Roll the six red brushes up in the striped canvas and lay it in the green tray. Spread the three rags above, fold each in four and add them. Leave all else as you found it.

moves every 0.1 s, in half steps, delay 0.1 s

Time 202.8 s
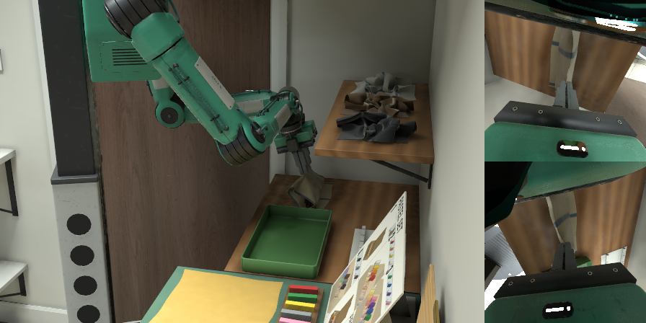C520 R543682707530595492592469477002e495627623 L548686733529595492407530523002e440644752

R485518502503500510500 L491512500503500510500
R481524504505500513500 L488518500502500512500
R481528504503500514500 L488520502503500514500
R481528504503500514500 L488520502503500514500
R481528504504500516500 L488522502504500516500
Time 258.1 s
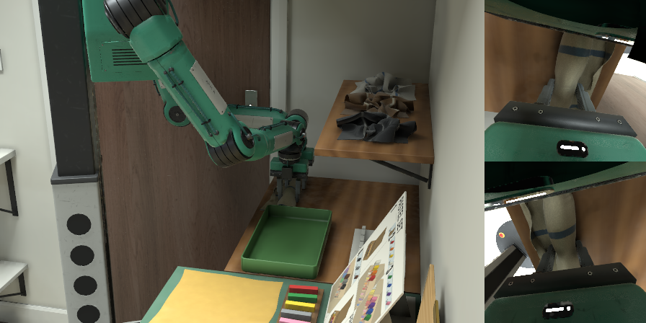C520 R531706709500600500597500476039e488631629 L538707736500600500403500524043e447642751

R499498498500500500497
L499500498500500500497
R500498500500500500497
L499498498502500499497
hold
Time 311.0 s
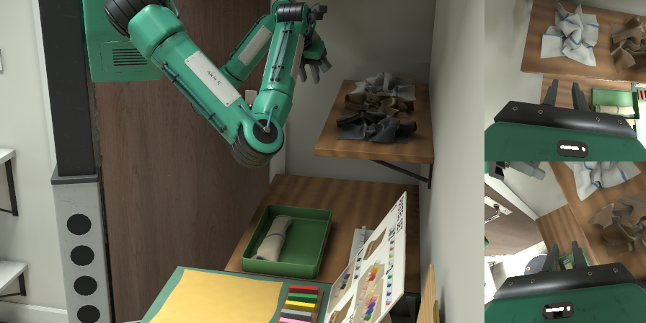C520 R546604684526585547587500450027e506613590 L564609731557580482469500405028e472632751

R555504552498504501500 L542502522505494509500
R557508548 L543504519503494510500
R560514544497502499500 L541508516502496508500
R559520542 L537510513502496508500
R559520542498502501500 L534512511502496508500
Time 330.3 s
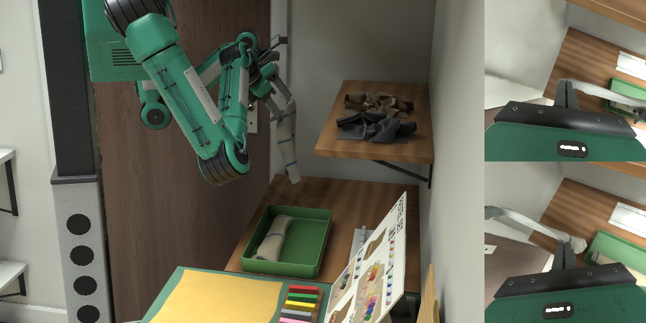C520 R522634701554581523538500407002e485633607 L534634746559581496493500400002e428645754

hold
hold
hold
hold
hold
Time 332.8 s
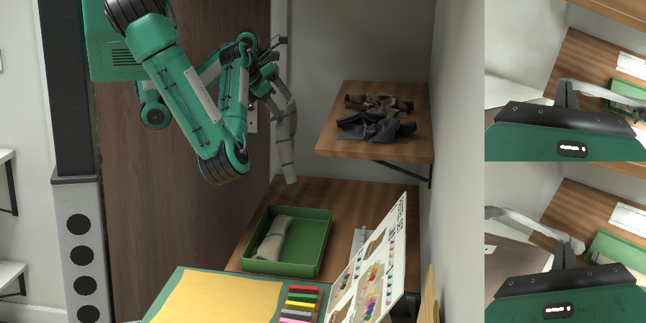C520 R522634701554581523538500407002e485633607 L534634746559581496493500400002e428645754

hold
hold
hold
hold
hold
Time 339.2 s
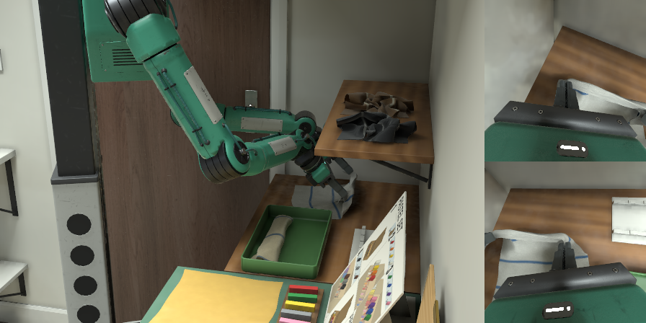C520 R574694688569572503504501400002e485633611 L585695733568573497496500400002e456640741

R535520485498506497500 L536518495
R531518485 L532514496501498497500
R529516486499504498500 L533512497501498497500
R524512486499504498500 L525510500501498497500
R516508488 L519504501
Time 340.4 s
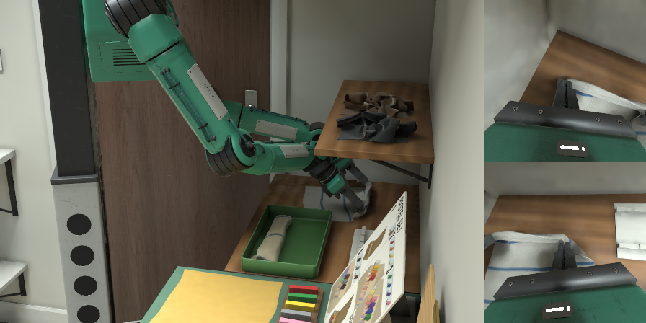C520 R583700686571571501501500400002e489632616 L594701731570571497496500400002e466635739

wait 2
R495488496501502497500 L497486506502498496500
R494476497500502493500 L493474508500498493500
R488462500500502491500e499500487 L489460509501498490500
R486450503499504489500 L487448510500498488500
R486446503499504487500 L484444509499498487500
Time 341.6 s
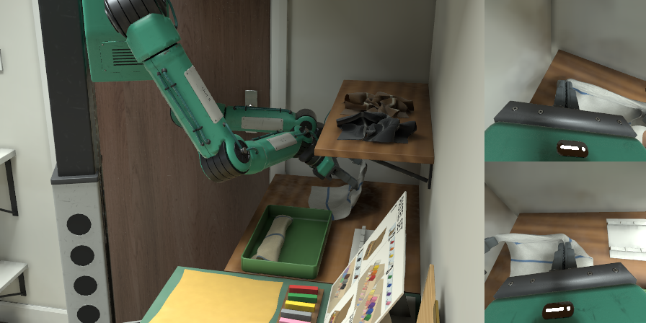C520 R577681688581558501501501400002e485633609 L588682732581558497497500400002e450642741

R483444503499500482500 L483444507499498482500
R482444501500502484500 L485444506500498484500
R484444500500502484500 L482442505499500482500
R484444500499502482500 L482442505499500482500
R482444501499502482500e498498492 L483442507501498481500
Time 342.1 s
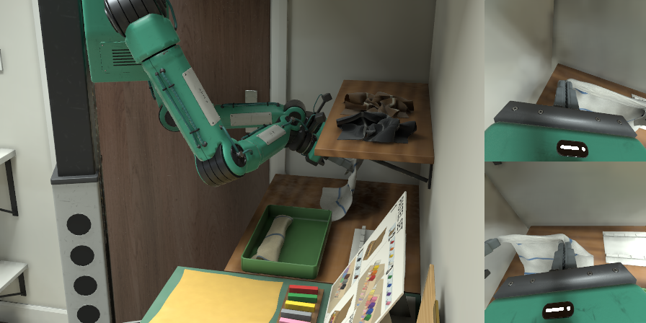C520 R573667689589546501501500400002e482635606 L584668733589546496496500400002e442644742

R483444503501502481500e500498493 L485444506501498481500
R485444502500502484500e500498493 L485442506500498484500
R485446502501500486500 L487442505499498487500
R487444501499500487500 L489440504499500487500
R488444500499502487500 L489442504499500487500
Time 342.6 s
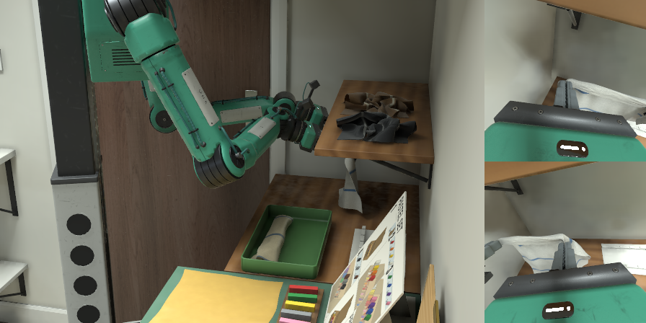C520 R569653691594533501501501400002e482634604 L580654734594533497497500400002e436645743

R488442500499502487500 L489442504499498487500
R488444500500502488500e508496498 L490444506500498488500
R490454499500502491500e510494497 L490454503500498491500
R495466499500502493500 L495466503500500493500
R496480498 L498478504
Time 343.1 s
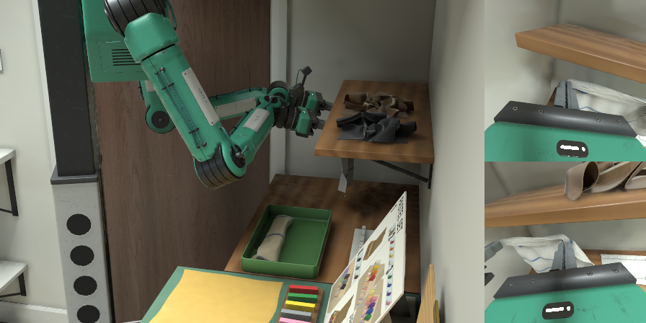C520 R567641691597524501501500400002e483634603 L578642735597524497496500400002e433645743

L499490503
L499496503499498498500
hold
L500496500500498500500
hold
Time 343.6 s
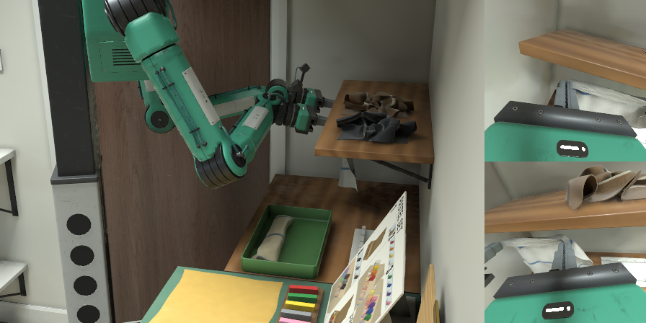C520 R566639691597523501501500400002e483634603 L577640735597522496496500400002e433645743

hold
hold
hold
L499496503
hold
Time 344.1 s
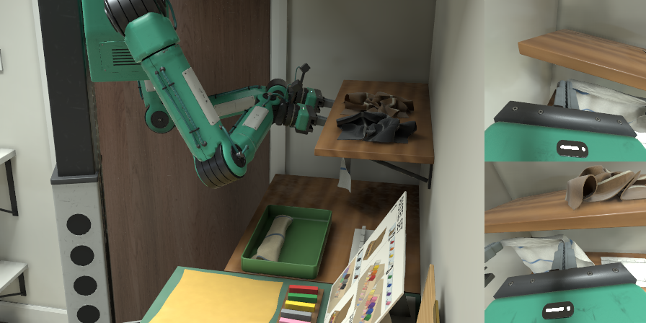C520 R566639691597523501501500400002e483634603 L577640735597523496496500400002e433645743

hold
hold
hold
hold
hold
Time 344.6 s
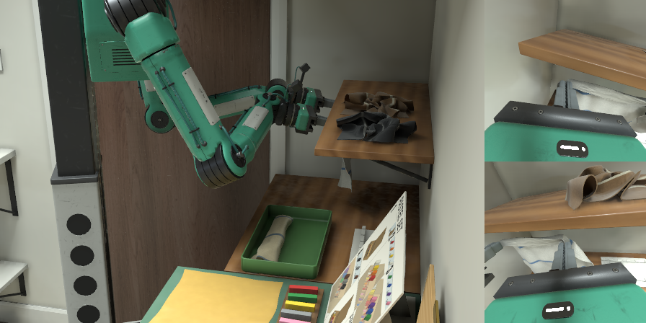C520 R566639691597523501501500400002e483634603 L577640735597523496496500400002e433645743

hold
hold
hold
hold
hold
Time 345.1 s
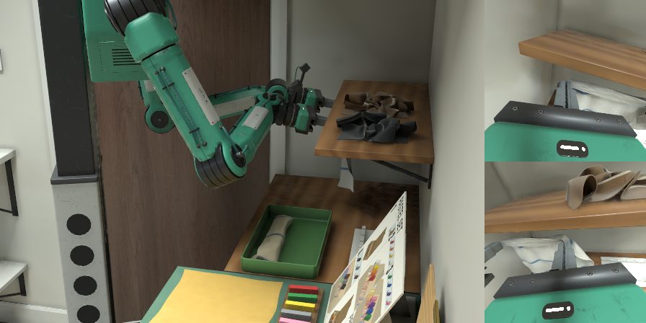C520 R566639691597523501501500400002e483634603 L577640735597523496496500400002e433645743

hold
hold
hold
R499498498 L499498503
R497504499499500503500 L498504504501498502500
R493512500499500505500 L495514503501498506500
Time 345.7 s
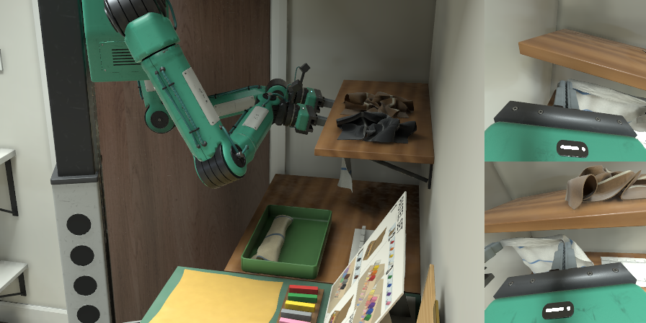C520 R566640691597523501501500400002e483634603 L577641735597523497496501400002e433645743

R488524500500498509500 L492524502500498509500
R487532501500498512500 L489530504500500512500
R485534502501498513500 L485534506501500513500
R481534504501496513500 L483536507500498516500
R475540505498490517500e497500486 L477540508501498518500
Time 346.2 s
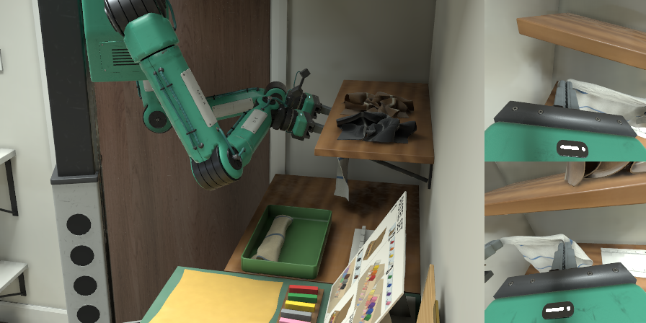C520 R563648692594533504504500400002e480635603 L574649736594534497496500400002e431645744

R471546505496484521500e500496477 L473542509502500520500
R467548507496480521500e500496475 L468546509500500521500
R466548508496480521500e498496476 L467546510500498521500
R464546509496480521500e499496478 L465548511501498522500
R463546507497480523500e501494478 L464546509501500522500
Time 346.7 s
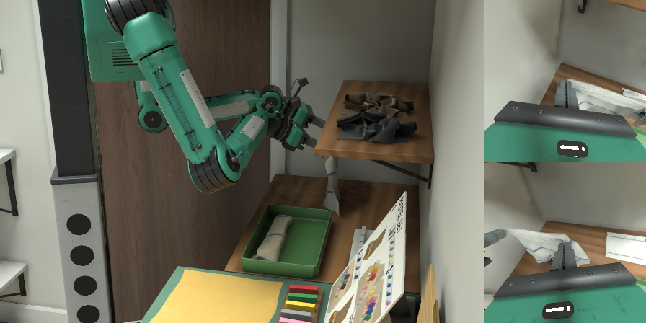C520 R555660694585550517521498402002e479634596 L566662738586550497497500400002e427646747

R464546509497480523500e502492480 L466546508500500521500
R464546509496480521500e506492483 L464546509500500521500
R464546509493478520500 L464546509501500522500
R462544510493476520500 L464544509501500522500
R462542510490474519500 L462544510501500522500
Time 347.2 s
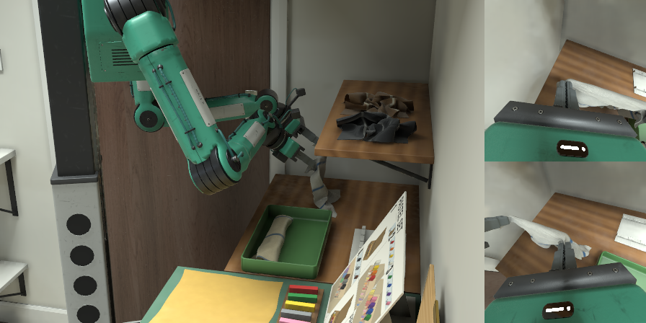C520 R546673697570566529539499408002e481632592 L557674741575566497496500400002e423646749

R462542510489474520500 L460544511501500522500
R464542509488474519500 L461542508501500522500
R462542510488472519500 L461544508501500522500
R460542511488472519500e531482498 L459544509501502522500
R462540510489474518500e532482503 L459542509500502521500
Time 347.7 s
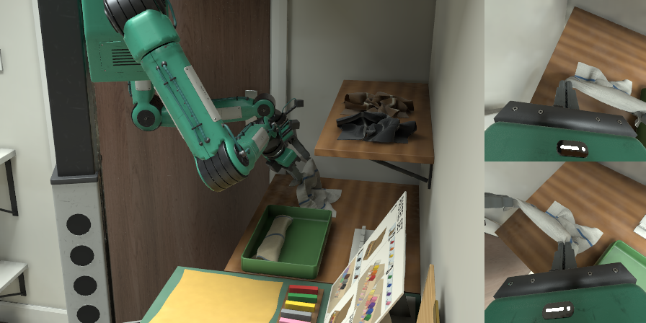C520 R536685699549579536561498421002e486629591 L546686743560580498496501400002e421646752

R461542508489474518500 L461542508500502521500
R463540507489474518500 L464540509502502520500e500500500
R467534507489476513500 L469534506501504518500
R472528507492480509500 L472530504502504515500
R472528507492482507500 L475528505502506512500
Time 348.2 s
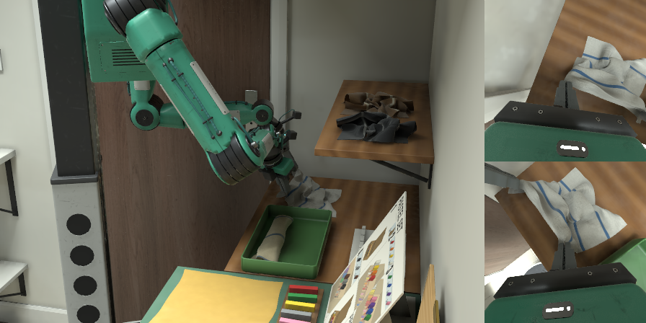C520 R527695701531588536576500436002e492626593 L538696745546589497493500400002e420646753

R473526506494482506500 L475528505501506511500
R475526505494482506500 L478526506500506512500
R480522505493484504500 L480524505500506512500
R485520502495490503500 L486520503
R489514501 L489516501
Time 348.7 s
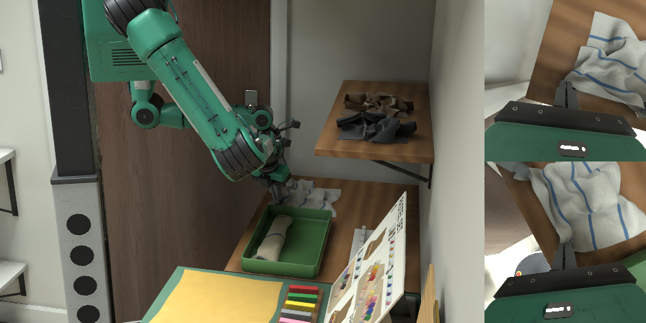C520 R522702703522591535585500447002e494626596 L533703747537593495488500401002e420645756

R491512500 L493512500
R494508501 L495508499
hold
hold
hold
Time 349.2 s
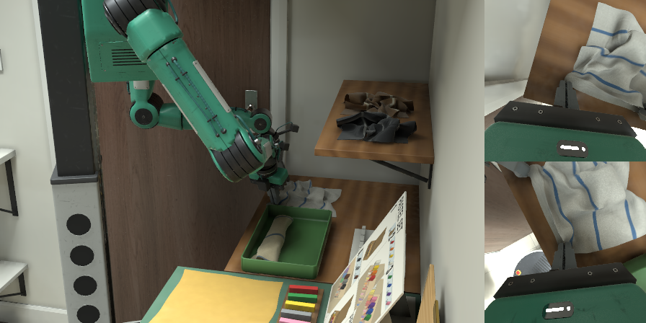C520 R521704703522591535585500447002e493626597 L532705747537593495488500401002e419645756

L498498501
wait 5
R499502498 L499502498
R499506498 L499504498
R497508499 L499504498
R497506499 L497504499
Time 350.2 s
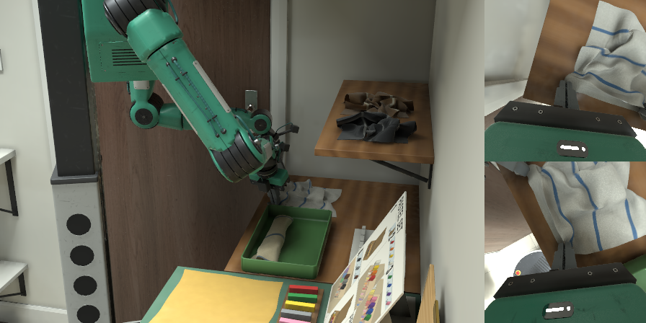C520 R521705703522591535585500447002e492627597 L532706747537593495488500401002e419645756

hold
hold
R494502497500500500526 L500504504501500502526
R488502495 L501502511
R485500495 L502502515
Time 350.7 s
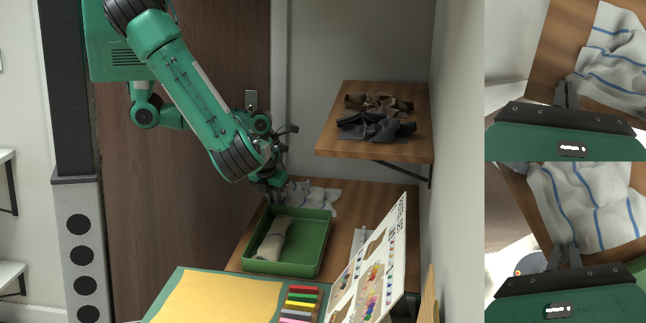C520 R520705703522591535585500447028e492627596 L532706748537593496488500401024e420645756

R487500494 L502498512
L500498509
R495500499
hold
R497500499
hold
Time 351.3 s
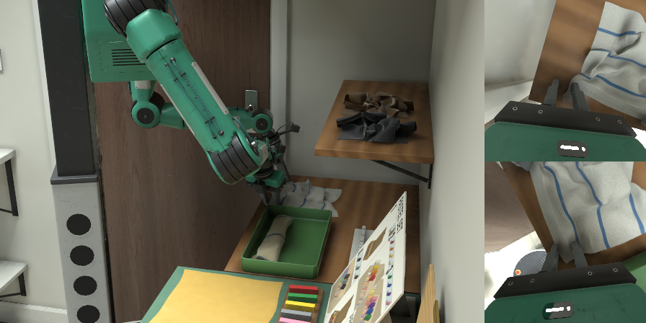C520 R518705702522591535585500447028e491627595 L532706750537593496488500401028e420645758

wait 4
R499490498498498501500 L501490495
R501478497 L505478488501502502500
R505462497497496502500e525480495 L509466479500502504500
R506456494495494503500e532476496 L512460472500504504500
R510458490490492503500 L513464467503510505500
R511466482485492502500 L516470463506520506500
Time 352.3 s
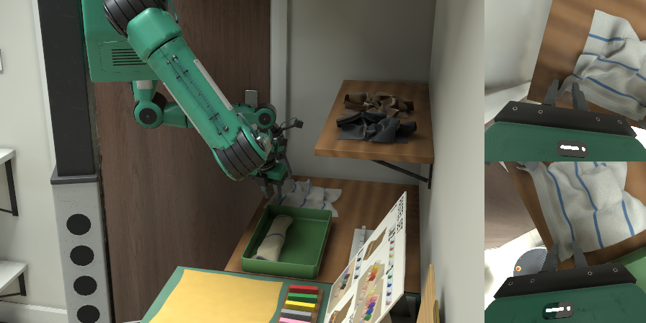C520 R520698701519593532587499450028e497623594 L535700745534594495485500401028e425645756

R513468479481492499500 L517474458507526508500
R512472477479492500500 L518476455508528507500
R514474476479492500500 L517478453508530507500
R516476475479492500500 L518482455508530507500
R515480478482492501500 L518484462508530507500
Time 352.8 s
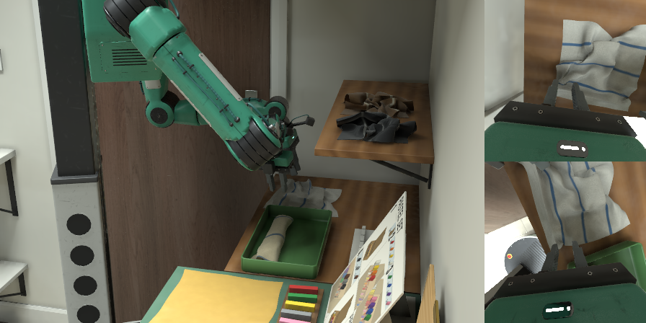C520 R524690695517597517590492458028e504617595 L540694734527596495462505408028e436644757

R513484483487492501500 L514488469507530505500
R511490487491492500500 L509492476507530505500
R510492490495494503500 L506496483507530505500
R511494491495494503500 L508494486506530503500
R511496491497494502500 L508496486506530503500
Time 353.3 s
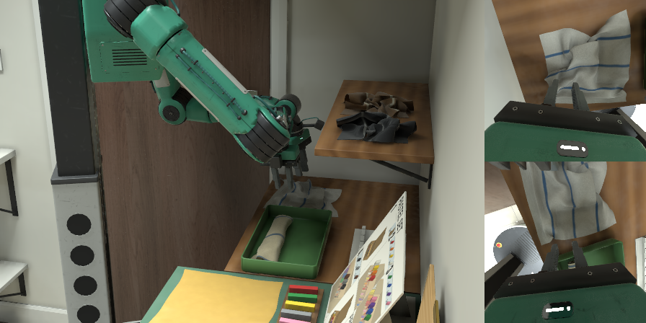C520 R527687691515599509593489465028e507614596 L544692727520598495438509422028e445642759

R509498492498494504500 L508498486506530503500
R511500491498496504500 L506498487507530505500
R512498493495494503500 L506498487507532505500
R510498494495494503500 L507498489506530503500
R509498495497496502500 L505498493505524501500
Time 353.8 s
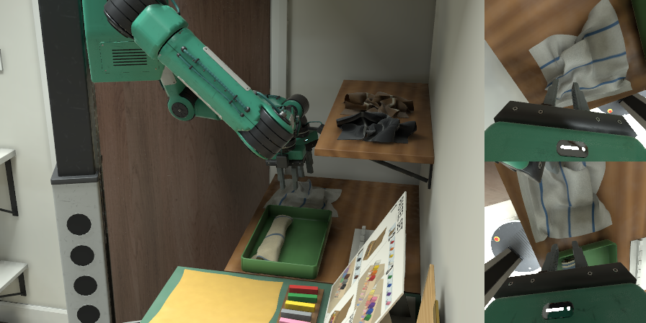C520 R531687689512599506595491470028e509612597 L546691724515599496418511443028e453639761

R505498497498496501500 L502498492504518502500
hold
R499498498
hold
hold
